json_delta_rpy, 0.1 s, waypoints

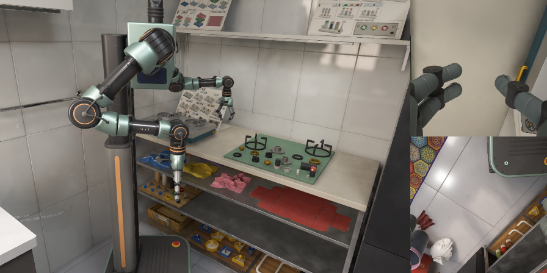R 151 -274 868, 1 0 -100, 0 100 0, 126, tips 0 -75 146, 12 74 147, -12 74 147. L 442 482 927, 1 0 -100, -86 50 -1, 34, tips 0 26 146, 12 -25 147, -12 -25 147. Base. Camera 159 -1271 1446, 9 94 -34, 100 -7 5

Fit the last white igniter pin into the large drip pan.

{"right": {"position": {"x": 0.5, "y": -0.7, "z": -0.3}, "rotation": {"roll": 0.1, "pitch": 0.1, "yaw": 0.0}, "index": {"index_x": 0.0, "index_y": -0.1, "index_z": 0.0}, "middle": {"middle_x": 0.0, "middle_y": -0.1, "middle_z": 0.0}}, "left": {"position": {"x": 1.2, "y": -0.9, "z": -0.1}, "rotation": {"roll": 0.2, "pitch": 0.1, "yaw": 0.0}, "thumb": {"thumb_x": 0.0, "thumb_y": 0.1, "thumb_z": 0.0}, "index": {"index_x": 0.0, "index_y": -0.8, "index_z": -0.1}, "middle": {"middle_x": 0.0, "middle_y": -0.9, "middle_z": -0.1}}, "base": {"forward": 66.6, "left": -76.7, "turn_left": -13.1}}
